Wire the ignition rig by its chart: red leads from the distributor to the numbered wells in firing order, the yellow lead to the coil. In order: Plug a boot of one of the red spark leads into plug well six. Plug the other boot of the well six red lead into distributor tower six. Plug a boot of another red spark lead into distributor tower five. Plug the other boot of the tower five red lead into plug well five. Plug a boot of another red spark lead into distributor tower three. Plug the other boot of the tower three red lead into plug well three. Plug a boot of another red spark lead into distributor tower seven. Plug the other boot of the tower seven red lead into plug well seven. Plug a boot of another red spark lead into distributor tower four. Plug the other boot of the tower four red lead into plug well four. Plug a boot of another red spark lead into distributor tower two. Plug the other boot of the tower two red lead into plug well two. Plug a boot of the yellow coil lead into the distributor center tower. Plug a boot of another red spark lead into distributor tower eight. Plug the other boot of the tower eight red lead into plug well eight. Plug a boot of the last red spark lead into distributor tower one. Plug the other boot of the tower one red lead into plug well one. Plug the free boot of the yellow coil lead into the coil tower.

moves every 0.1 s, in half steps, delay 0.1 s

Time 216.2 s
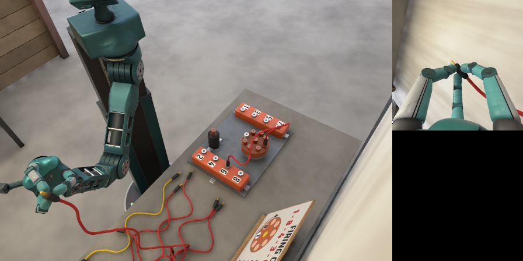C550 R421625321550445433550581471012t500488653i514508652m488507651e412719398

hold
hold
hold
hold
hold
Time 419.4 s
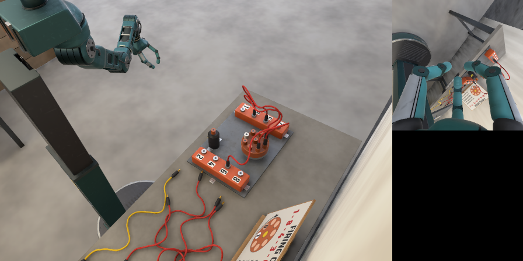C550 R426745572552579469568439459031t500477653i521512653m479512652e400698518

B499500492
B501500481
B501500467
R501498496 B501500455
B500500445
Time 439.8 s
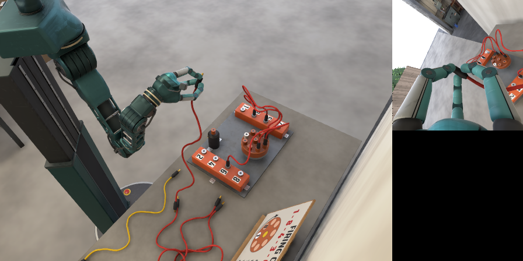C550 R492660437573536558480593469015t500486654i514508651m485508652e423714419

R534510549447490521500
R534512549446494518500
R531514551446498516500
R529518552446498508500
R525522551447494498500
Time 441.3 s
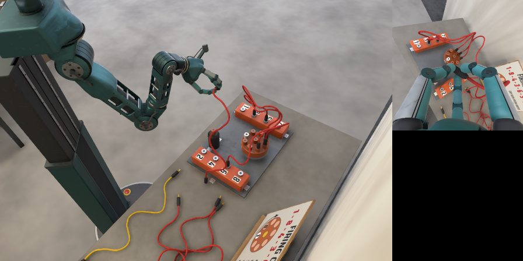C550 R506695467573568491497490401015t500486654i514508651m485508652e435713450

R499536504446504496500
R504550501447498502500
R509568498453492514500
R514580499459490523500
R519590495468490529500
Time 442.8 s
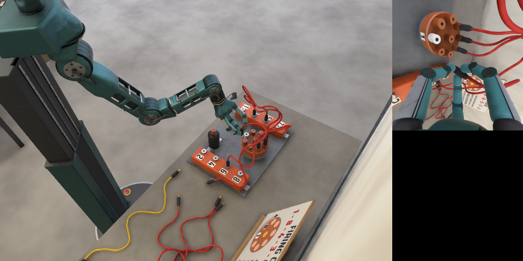C550 R532746453556569454525434429015t500485654i514508651m485508652e441710453

R530520481500500500500
R518514491
R511508496
R504502499
hold
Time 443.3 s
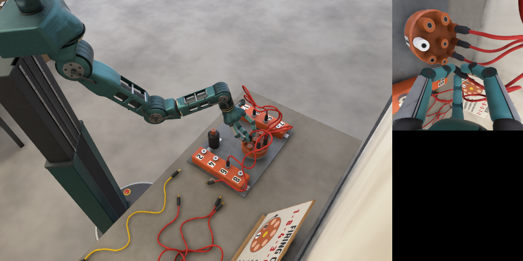C550 R539751448556569454525434429015t500485654i514508651m485508652e446706452

hold
R500500500
hold
hold
hold
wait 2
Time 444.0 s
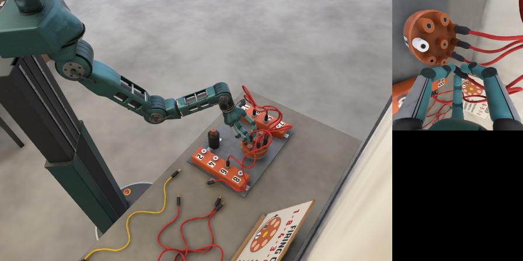C550 R539751448556569454525434429015t500485654i514508651m485508652e446706452

hold
hold
hold
hold
hold
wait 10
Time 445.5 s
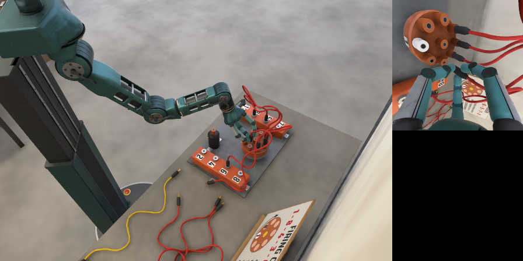C550 R539751448556569454525434429015t500485654i514508651m485508652e446706452

hold
hold
hold
hold
hold
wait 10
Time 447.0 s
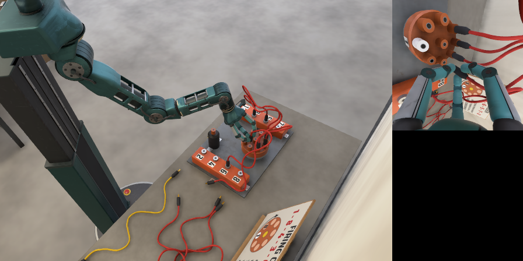C550 R539751448556569454525434429015t500485654i514508651m485508652e446706452

hold
hold
hold
hold
hold
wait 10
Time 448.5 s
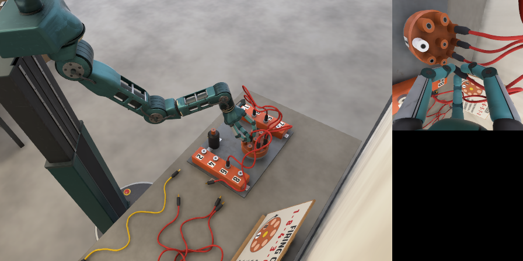C550 R539751448556569454525434429015t500485654i514508651m485508652e446706452

hold
hold
hold
hold
hold
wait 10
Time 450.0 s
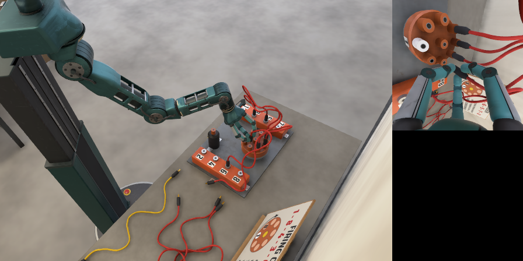C550 R539751448556569454525434429015t500485654i514508651m485508652e446706452

hold
hold
hold
hold
hold
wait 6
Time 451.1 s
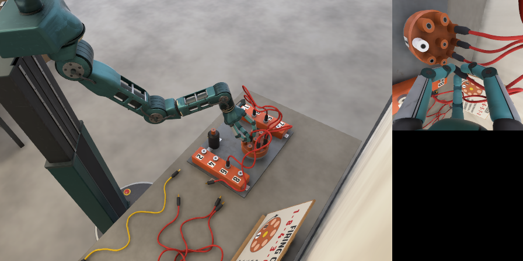C550 R539751448556569454525434429015t500485654i514508651m485508652e446706452

hold
hold
hold
hold
hold
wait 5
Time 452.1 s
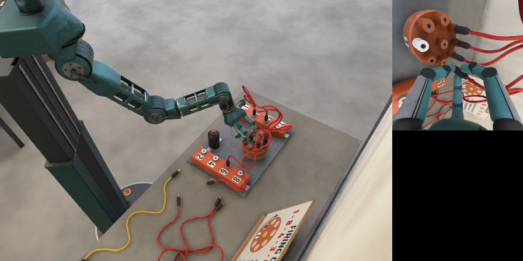C550 R539751448556569454525434429015t500485654i514508651m485508652e446706452

hold
hold
hold
hold
hold
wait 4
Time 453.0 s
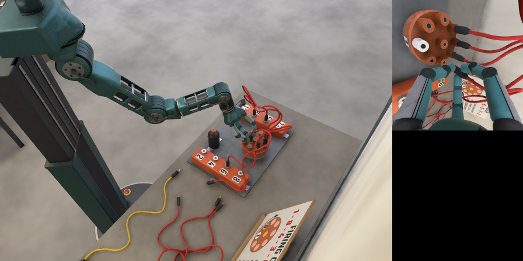C550 R539751448556569454525434429015t500485654i514508651m485508652e446706452

hold
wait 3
Rt500493500
Rt500488497
hold
Rt500485498
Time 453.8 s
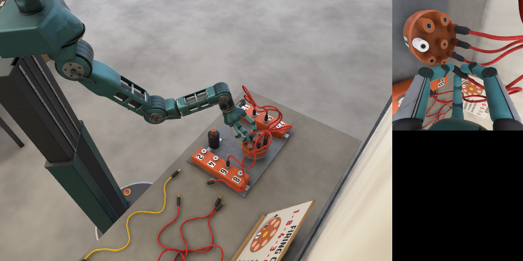C550 R539751448556569454525434429019t500480654i514508651m486508652e446706452

Rt500491501
Rt500495502
Rt500500502
hold
hold
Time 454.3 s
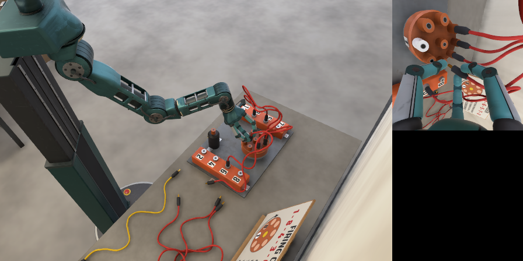C550 R539751448556569454525434429027t500467653i514508651m486508652e447706452

hold
hold
hold
hold
hold
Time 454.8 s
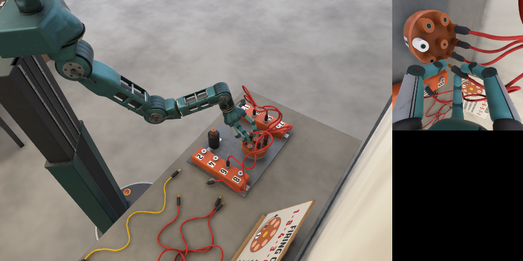C550 R539751448556569454525434429027t500468654i514508651m486508652e447706452

hold
hold
hold
hold
hold
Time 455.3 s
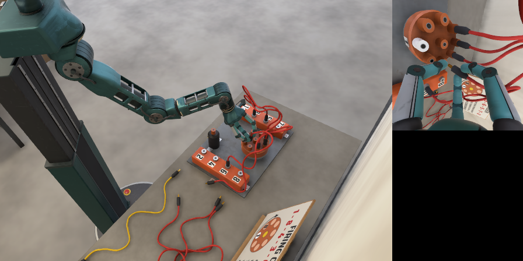C550 R539751448556569454525434429027t500468654i514508651m486508652e447706452

hold
hold
Rt500509499
Rt500518499
Rt500518499
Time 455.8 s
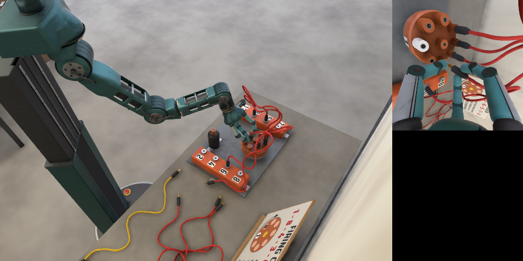C550 R539751448556569454525434429026t500469654i514508651m486508652e447706452

hold
Rt500506499
Rt500508498
Rt500510497
hold
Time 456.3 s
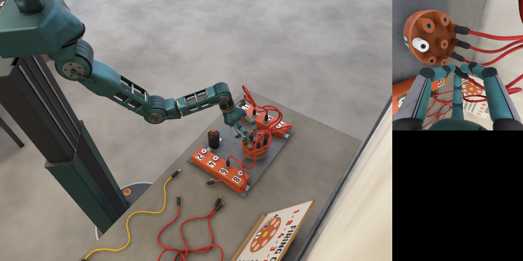C550 R539751448556569454525434429015t500486653i514508651m486508652e447706452

Rt500500499
hold
Rt500498498
hold
Rt500500498
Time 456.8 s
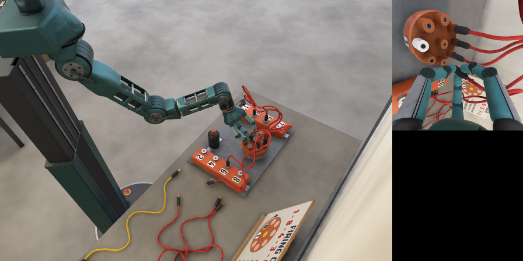C550 R539751448556569454525434429014t500487652i514508651m486508652e446706452

Rt500502500
Rt500503501
R500504500494496499500t500502502
R498510500488492498500t500503502
R498514500484490497500
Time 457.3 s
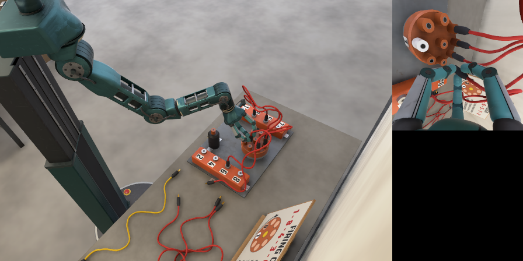C550 R539751448557568454525433431014t500487653i514508651m486508652e446706452

R498512500484490497500
R498512502484490497500t500502498
R498514500484492497500t500501496
R498512500488494498500
R500510500
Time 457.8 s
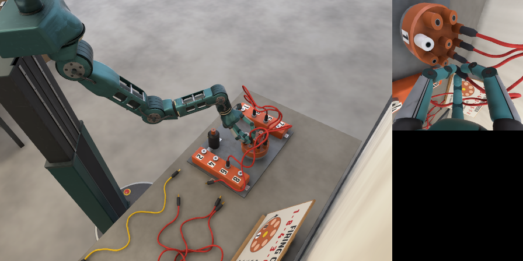C550 R539754448562560450529423443013t500488653i514508651m486508652e443708453

R500510500t500500501
R500508500
R500508500t500501503
R500510500502500502500t500502502
R500510500505500505500t500502501
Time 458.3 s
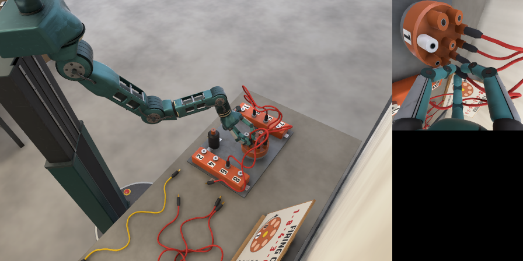C550 R539757448563559449529422445014t500487653i514508651m486508652e443708454

R498512498508502510500t500501499
R501514496510502510500t500500497
R503516496510502510500
R500516498t500498499
hold
